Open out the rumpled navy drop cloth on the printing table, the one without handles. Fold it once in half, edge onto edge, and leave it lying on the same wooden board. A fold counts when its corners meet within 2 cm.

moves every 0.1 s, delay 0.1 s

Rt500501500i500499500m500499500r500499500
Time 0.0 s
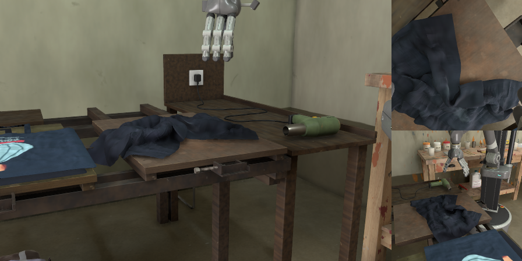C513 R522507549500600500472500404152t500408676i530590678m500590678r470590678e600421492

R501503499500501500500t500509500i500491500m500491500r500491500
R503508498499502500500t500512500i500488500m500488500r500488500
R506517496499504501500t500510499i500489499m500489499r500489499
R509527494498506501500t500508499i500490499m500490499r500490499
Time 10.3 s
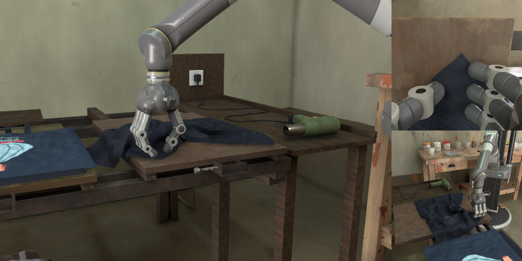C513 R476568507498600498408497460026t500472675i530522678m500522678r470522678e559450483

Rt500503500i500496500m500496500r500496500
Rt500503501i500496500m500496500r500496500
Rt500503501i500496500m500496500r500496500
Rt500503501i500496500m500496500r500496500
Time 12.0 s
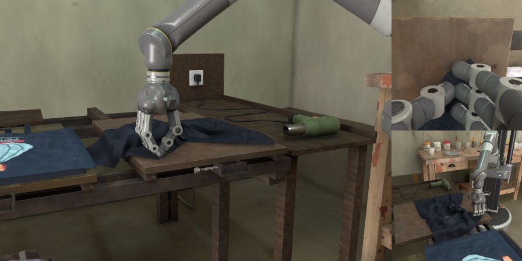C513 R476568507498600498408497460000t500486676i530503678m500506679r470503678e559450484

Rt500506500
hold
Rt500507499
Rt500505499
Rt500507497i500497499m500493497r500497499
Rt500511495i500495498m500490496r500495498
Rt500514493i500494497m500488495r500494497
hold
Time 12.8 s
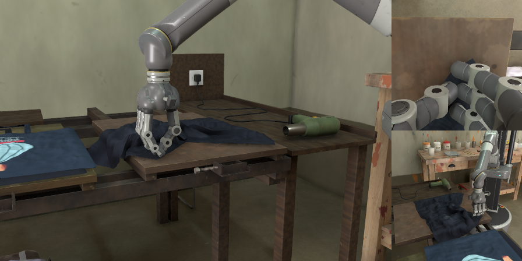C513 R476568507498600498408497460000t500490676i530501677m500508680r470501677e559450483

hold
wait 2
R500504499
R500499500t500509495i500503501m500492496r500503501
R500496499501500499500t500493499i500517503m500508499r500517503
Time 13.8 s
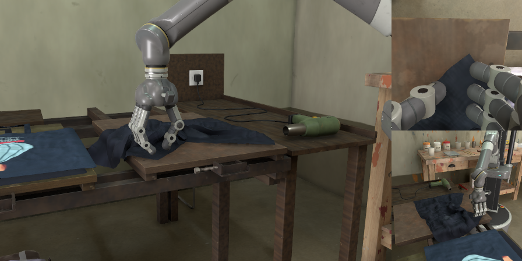C513 R475565507500600499409499460032t500471676i530529678m500527679r470529678e559450483

R496498503
R496501502500499500500m500506500
R497502503
R498503502500499501500
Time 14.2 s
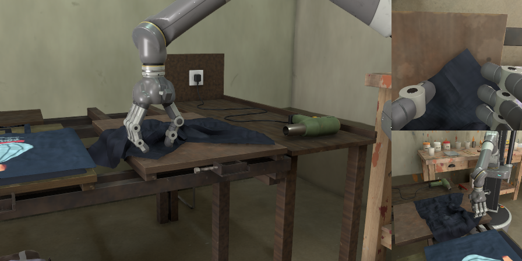C513 R473564508500600500409500458053t500460676i530538678m500537678r470538678e558451483

R498505501
R499505500
R500505500499499501500
R500505500
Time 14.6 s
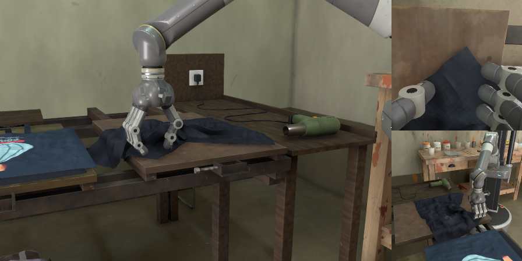C513 R473566508499600500409499457054t500460676i530538678m500538678r470538678e558452483

R500503500
R500502500
hold
hold
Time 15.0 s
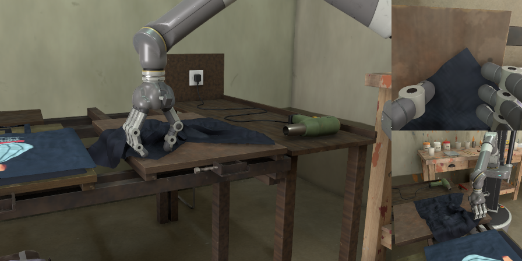C513 R473568509499600499410498457054t500460676i530538678m500538678r470538678e558453484

hold
R500501500
R500503500
R500504500
R500505500
R500506500
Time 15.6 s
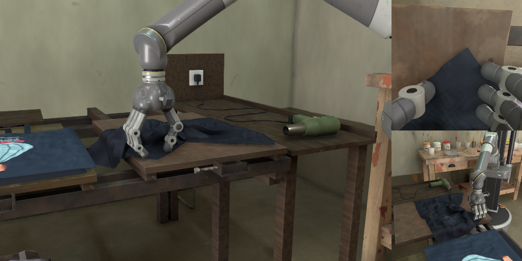C513 R473568509499600499410498457054t500460676i530538678m500538678r470538678e557453484

hold
hold
Rt500505500i500495500m500495500r500495500
hold
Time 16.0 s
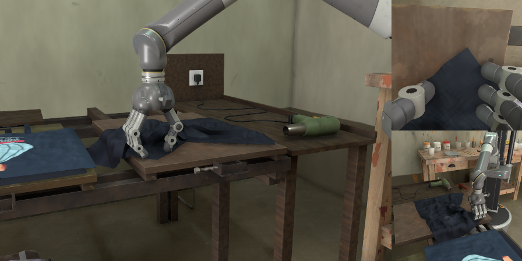C513 R473568509499600499410499457054t500460676i530538678m500538678r470538678e557453484

Ri500495500m500495500r500495500
Rt500505500i500495500m500494500r500495500
Rt500505500i500495500r500495500
Rt500505500i500495500m500495500r500495500
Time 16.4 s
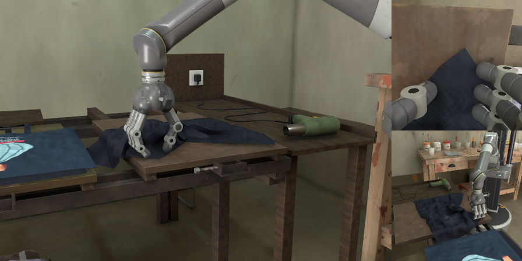C513 R473568509499600500410499457043t500463676i530531678m500530678r470531678e557453484

R500505499t500505500i500495500m500495500r500495500
Rt500505500i500495500m500495500r500495500
Rt500505500i500495500m500495500r500495500
Rt500505500i500495500m500495500r500494500
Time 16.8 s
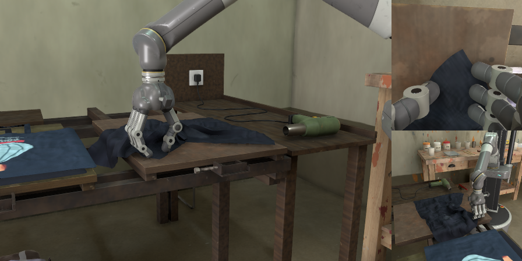C513 R473568509499600500410499457036t500466676i530525678m500525678r470526678e557453484

R500506499t500505500i500495500m500495500r500495500
Rt500505500i500495500m500495500r500494500
Rt500499500i500495500m500495500r500494500
Rt500499500i500494500m500495500r500494500
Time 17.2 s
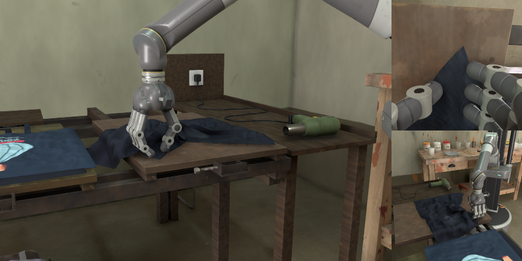C513 R473568509499600500410499457026t500470676i530520678m500520678r470520678e557453484

R500505499i500494500m500495500r500494500
Ri500494500m500495500r500494500
R501506499i500494500m500495500r500494500
Ri500494500m500495500r500494500
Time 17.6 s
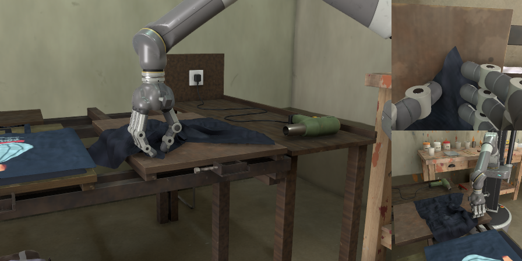C513 R473568509499600500410499457021t500469675i530513678m500514678r470513678e557453484

Ri500494500m500495500r500494500
Ri500494500m500495500r500494500
R501505499i500494500m500495500r500494500
Rm500495500
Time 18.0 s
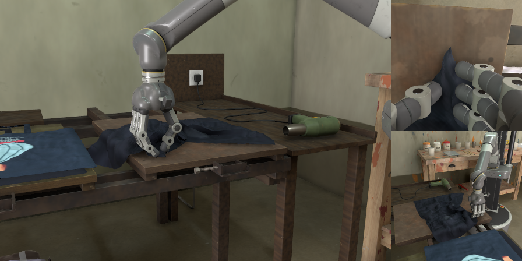C513 R473568509499600500410499457015t500469675i530506678m500508678r470506678e557453484

Rt500502500i500498499m500499499r500499499
R501506500t500507498i500497498m500497498r500497498
Rt500512497i500495497m500496497r500495497
Rt500512497i500495498m500495498r500495498
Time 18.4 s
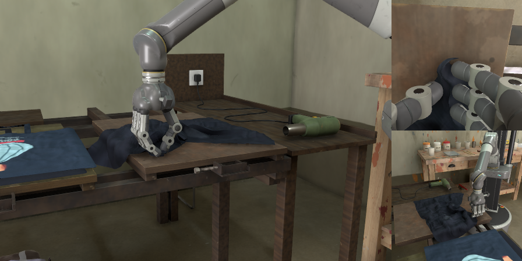C513 R473569509499600500410499457008t500472674i530501677m500504677r470502677e557453484

hold
Rt500505499i500497499r500497499
Rt500505499m500496499
hold
hold
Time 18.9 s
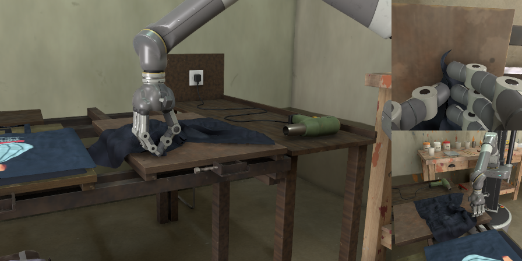C513 R473569509499600499410499457000t500479673i530497675m500502676r470497675e557453484

Rr500499500
hold
R500502497
R500498493500502500500
R500491486500504500500t500505499
R500484480500506499500t500505499m500495499
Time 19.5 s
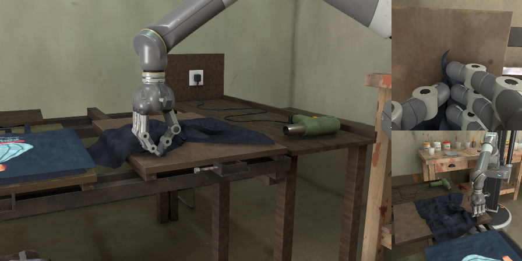C513 R473569507499600499409499458000t500479673i530496675m500502677r470497675e557453483

R498481476500508499500
R495483473500509499500t500505499m500494498
R490486469500509499500
R485491466500509500500t500505498
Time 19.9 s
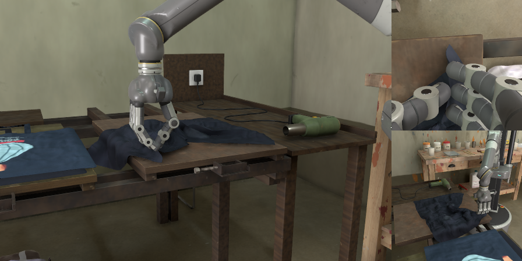C513 R472561497500600499405499469000t500480673i530496675m500502678r470497675e559449477

R481495465500510500500
R479495466500510500500
R476496467500510500500t500505498
R473497470500511500500
